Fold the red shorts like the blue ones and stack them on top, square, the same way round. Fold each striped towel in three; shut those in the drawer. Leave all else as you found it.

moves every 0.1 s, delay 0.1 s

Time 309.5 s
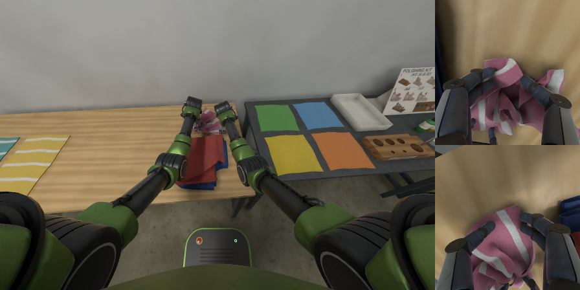C555 R508681407500600502487502401038t500472646i512527647m488527647e533629306 L465680411501600499476502597041t500530645i512472646m488471646e456628309 E500554

Rt500504499i500496499m500497499 Lt500500501i500500501m500501500
Rt500513496i500490497m500490497 Lt500492498i500506499m500507499
Rt500518493i500485496m500486496 Lt500483495i500513497m500513497
Rt500513495i500489497m500489497 Lt500480493i500517495m500517496
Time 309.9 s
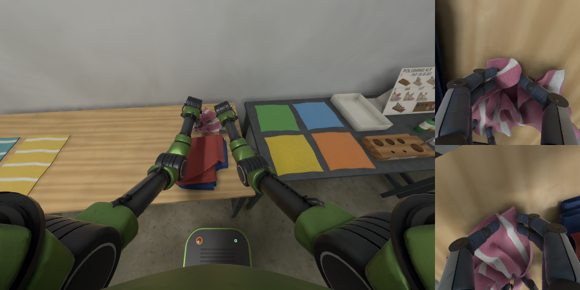C555 R508682407500600502487502401022t500481643i512520645m488520645e533629306 L465680411501600498476502597031t500524645i512476646m488475646e456628309 E500554

R500500498t500504500i500495500m500495500 Lt500487496i500512497m500512497
Rt500498503i500500502m500500502 Lt500497500i500505499m500505499
Rt500496503i500502502m500502502 Lt500503503i500500501m500500501
Rt500497502 Lt500504503i500498502m500498502
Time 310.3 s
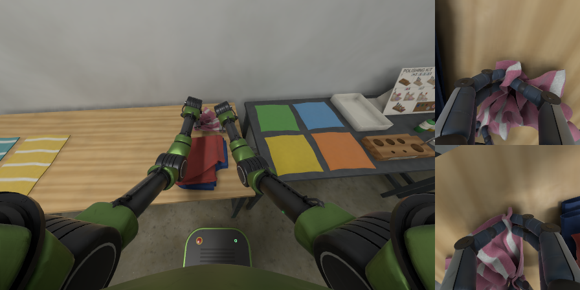C555 R508682407500600502487502401008t500488642i512513644m488513644e533630306 L465680411500600499476502597005t500510641i512488643m488488643e456629309 E500554

Rt500497502m500502501 Lt500504503
Ri500502501 Lm500498502
Rt500498501 Lt500503502i500499501
Rt500498501i500502501m500502501
hold
Rt500498501i500502501m500502501 Lt500502500i500498500m500497501
Rt500497501i500503501 Lt500503501i500497501m500496502
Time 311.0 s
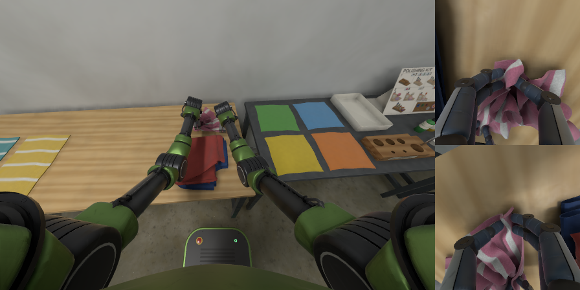C555 R508682407500600502487502401012t500485644i512514645m488515645e533630306 L465680411500600499476501597014t500517645i512485646m488487645e456629309 E500554

Rm500502501 Li500497501m500495502
Rt500497501i500503501m500503502 Lm500495502
Rt500497501i500503501 Lt500501500m500495501
Rt500497501i500503502m500503502 Lm500495501
Ri500503502 Li500499500m500495501
Ri500503501m500504501
Rt500498501i500503501
Rm500504501 Lm500497501
Ri500503501
hold
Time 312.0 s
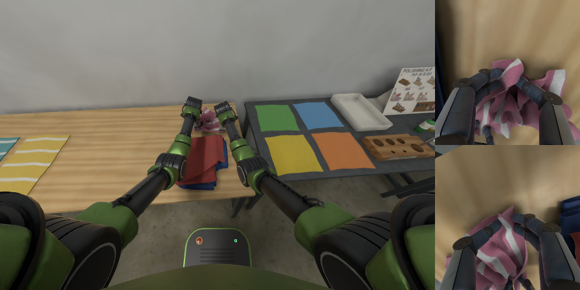C555 R508681407500600502487502401019t500481646i512517647m488517646e533630306 L465680411500600499476501597020t500519646i512482647m488482647e456628309 E500554

Ri500503501
Ri500503501
Lm500498502
Ri500503501
Rt500499500
Rt500500499
Rt500500499 L500499499
Rt500501500 L500497499
Rt500500501 L500495499m500498500
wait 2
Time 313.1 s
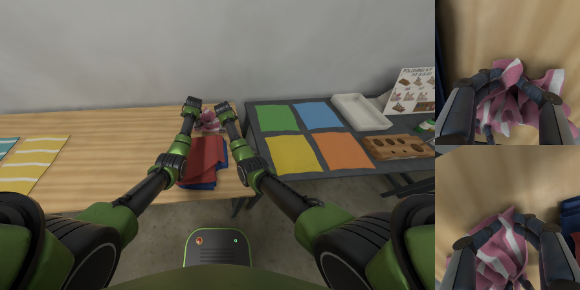C555 R508681407500600502487502401019t500481646i512517647m488517647e533629306 L465679411500600498476502597020t500519646i512482647m488481647e456628309 E500554

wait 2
Rt500506500i500495500m500496501 Lt500495500i500505500m500506500
Rm500495500
Rt500506500i500494500m500495500 Lt500495500i500505500m500507499
Rt500506500i500494500m500494500 Lt500495500i500505500m500507499
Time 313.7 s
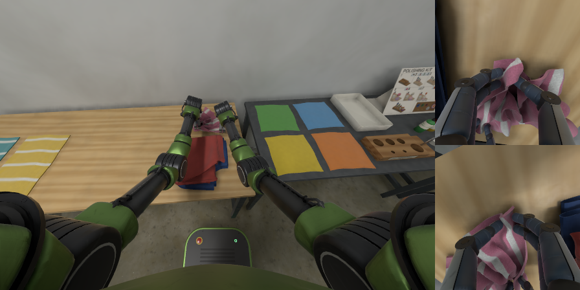C555 R508681407500600502487502401013t500485646i512515647m488515647e533630306 L465679411500600499476501597014t500516646i512485647m488484647e456628309 E500554

Rt500506500i500495500m500495500 Lt500495500i500505500m500507499
Rt500506500i500494500m500495500 Lt500495500i500505500
Rt500502499i500493499m500494499 Lt500495500i500506500m500505500
Ri500492499m500493499 Lt500494500i500506500m500505500
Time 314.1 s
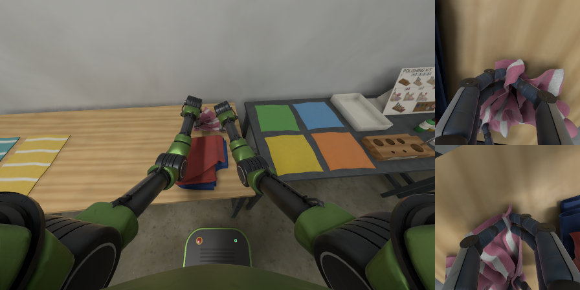C555 R508681407500600502487502401005t500489647i512511648m488511647e533630306 L465679411500600499476501597004t500511646i512490647m488490647e456628309 E500554

R501503499i500497499m500493499 Lt500493499i500507499m500506499
Rt500508497i500494497m500496498 Lt500498499i500508499m500508499
Rt500517493i500488495m500490495 Li500506498
Rt500525487i500482491m500484491 Lt500487494i500510495m500510496
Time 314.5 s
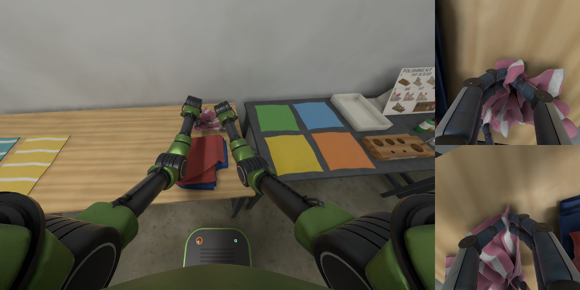C555 R508681407500600502487502401004t500488647i512509648m488509648e533629306 L465678411500600499476501597002t500510647i512492649m488491648e456628309 E500554

Rt500526486i500480490m500481491 Lt500477489i500516492m500515492
Lt500471484i500521489m500520489
hold
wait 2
R501494500 L500492500
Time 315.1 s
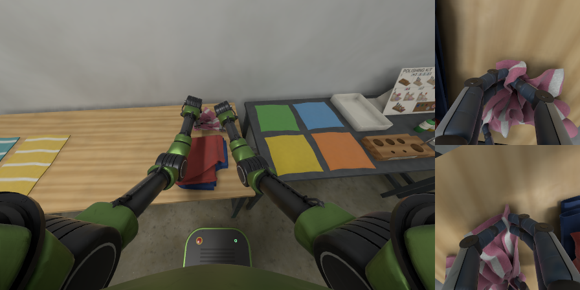C555 R508681407500600502487502401002t500490646i512508647m488509647e533629306 L465678411500600499476501597000t500509647i512494648m488493648e456628309 E500554

R501485501 L500485500
R500477502 L501478500
R500472503 L500476498
R501471504502499500500 L499475498503500500500
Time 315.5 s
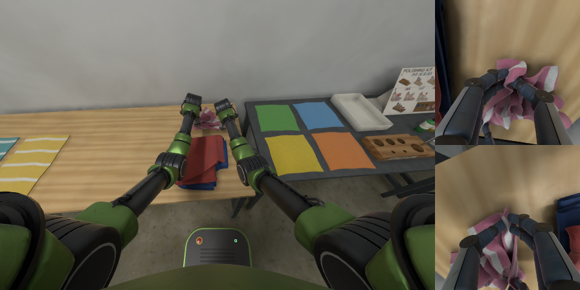C555 R508677407500600502487502401002t500490646i512508647m488509647e533629306 L465674411500600499476501597000t500509647i512494647m488493648e456628309 E500554

R502471505504499500500 L498475499505499501500
R503472506506499500500 L497474501508499501500
R504472507507499501500 L497473501509499501500
R504472507507499501500 L497474501509499501500
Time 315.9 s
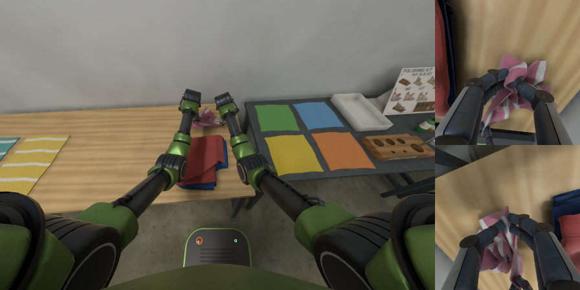C555 R508668410500600507488506401002t500490646i512508647m488509647e533628307 L464666411500600505475495597000t500509647i512494647m488493648e456629308 E500554

R504473507507499501500 L497476501508499501500
R503480505 L498482501506499500500
hold
L499496499501500500500
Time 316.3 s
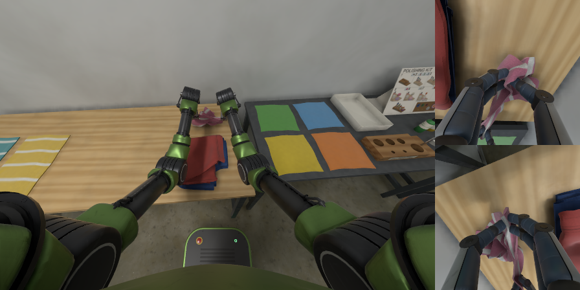C555 R509660412499599513489513401002t500490646i512508647m488509647e534628307 L464659412499599513474487596000t500509647i512494647m488493648e456631306 E500554

hold
hold
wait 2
R501488501502500500500 L499489499502500500500
R501477503503500500500 L498478500503500501500
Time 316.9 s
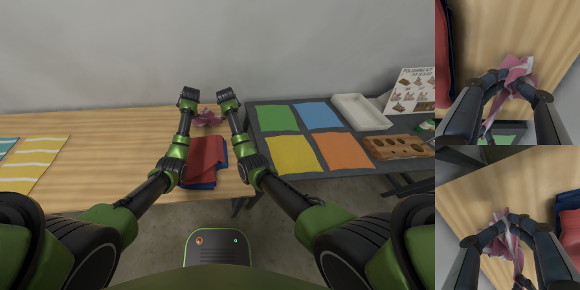C555 R509659412499599514489513401002t500490646i512508647m488509647e534628307 L464658412499599514475486596000t500509647i512494647m488493648e456631306 E500554

R501467505505500500500 L497469500504500501500
R501464505505500500500 L497465500504500501500
R502463506505500500500 L497465500505500500500
R502463506504500500500 L497464500505500500500
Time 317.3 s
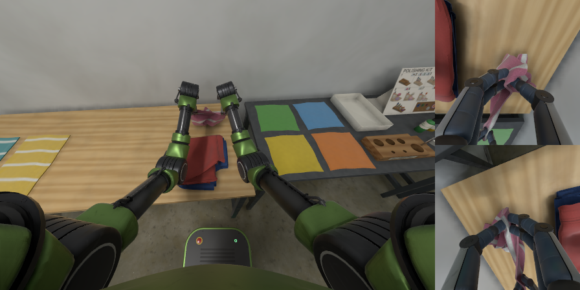C555 R509650414498598518489518402002t500490646i512508647m488509647e533627308 L463649412499598518475482595000t500509647i512494647m488493648e456631306 E500554

R502463506504500500500 L497465500505500501500
R502463506505500500500 L497465500504499501500
R503462504505501500500 L497464500505499501500
R503462501506501500500 L497463499505499500500
